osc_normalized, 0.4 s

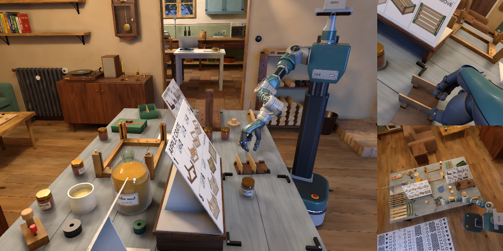R 753 -230 94, 23 13 -96, 51 -86 0, 20, tips 15 30 124, 24 64 126, 6 64 125, -10 40 66, -21 39 60. Base. Camera 1786 -5 656, -81 -43 -40, -46 89 -1

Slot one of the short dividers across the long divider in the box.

[0.000, 0.008, -0.206, 0.000, 0.000, 0.000, 0.59, 0.000, 0.000, 0.000, 0.000, 0.000, 0.000, 0.000, 0.000, 0.000, 0.000, 0.000, 0.000, 0.000, 0.000, 0.000, 0.000, 0.000, 0.000]
